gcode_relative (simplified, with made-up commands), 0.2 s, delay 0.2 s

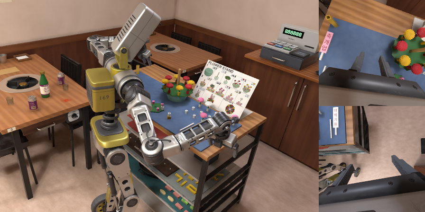R 363 -486 219, 37 21 -91, 49 -87 0, 110. L 386 500 235, 44 22 -87, 42 -91 -2, 43. Base. Camera -341 -1259 1000, 38 78 -51, 92 -40 7

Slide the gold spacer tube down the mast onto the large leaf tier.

T2 G91 G1 X5.9 Y45.0 Z-15.3 A2.1 B-2.7 C5.1 S42.5
